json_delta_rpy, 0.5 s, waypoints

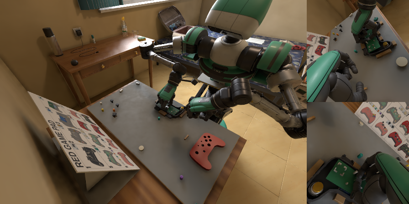R 471 -109 29, 5 0 -100, 100 2 5, 2, tips 18 34 106, 18 57 108, 7 45 63, -10 42 56, -22 42 51. L 504 73 117, 0 0 -100, -18 98 0, 11, tips 18 -29 107, 18 -65 108, 7 -44 74, -10 -40 66, -21 -39 59. Base. Camera 913 213 564, -54 -52 -67, -68 73 -2

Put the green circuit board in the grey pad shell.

{"right": {"position": {"x": 0.2, "y": -0.2, "z": -1.4}, "grip": 0.00, "thumb": {"thumb_x": 0.7, "thumb_y": 5.8, "thumb_z": -2.4}, "index": {"index_x": 0.9, "index_y": -5.3, "index_z": -3.1}, "middle": {"middle_x": 0.0, "middle_y": -0.4, "middle_z": 0.2}, "ring": {"ring_x": -0.1, "ring_y": 0.2, "ring_z": -0.1}, "little": {"little_x": 0.5, "little_y": -0.4, "little_z": 0.2}}, "left": {"position": {"x": 0.1, "y": -0.1, "z": -0.1}, "grip": 0.46, "thumb": {"thumb_x": 1.0, "thumb_y": 27.4, "thumb_z": 17.3}, "index": {"index_x": -2.8, "index_y": -29.9, "index_z": 17.2}, "middle": {"middle_x": 0.0, "middle_y": -0.1, "middle_z": 0.2}, "ring": {"ring_x": -0.1, "ring_y": 0.0, "ring_z": 0.1}, "little": {"little_x": 0.2, "little_y": 0.0, "little_z": 0.0}}}
